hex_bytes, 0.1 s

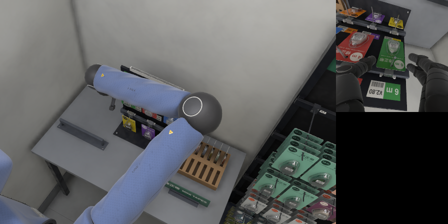R -103 1168 887, 23 84 50, -95 7 31, 84, tips 0 -54 177, 15 53 178, -15 53 178. Base. Camera 1533, 6 82 56, 100 -8 0

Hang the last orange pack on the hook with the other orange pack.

8478087BB800800800713800800800800800800800800800800800800
